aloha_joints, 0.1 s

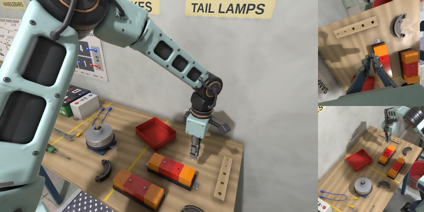R joints -30 40 -40 101 33 51 -129, 533 0 124, 1 1 -100, -97 -23 -1, 7. Torso joints 387. Camera 135 -193 608, 61 57 -55, 68 -73 -1
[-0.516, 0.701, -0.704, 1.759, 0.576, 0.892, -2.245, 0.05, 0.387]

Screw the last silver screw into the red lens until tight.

[-0.511, 0.632, -0.632, 1.839, 0.501, 0.840, -2.517, 0.00, 0.388]
